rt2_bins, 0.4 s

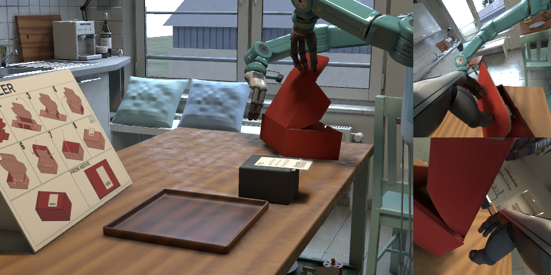R 634 -88 943, 27 19 -94, 11 97 23, 43, tips 15 18 124, 21 76 125, 4 76 125. L 514 39 1099, -24 -3 -97, -14 99 1, 44, tips 14 -18 124, 22 -77 126, 4 -76 125. Base. Camera 1079 1603 1253, -18 -96 -21, -98 18 0

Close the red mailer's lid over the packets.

0 128 128 128 128 128 128 141 128 128 128 128 128 128 128 128 128 123 128 126 127 126 128 138 128 128 128 128 128 128 128 128 128 128 128 128
